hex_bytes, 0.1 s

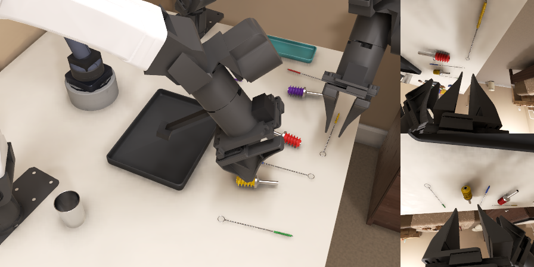R 72 525 398, 57 82 -10, 14 2 99, 43. L 229 525 478, -28 80 -53, 89 1 -46, 20. Camera 580, 0 75 67, 100 1 0

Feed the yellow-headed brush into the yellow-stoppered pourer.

8068088107F98018026D38087FF80E800800800BBB
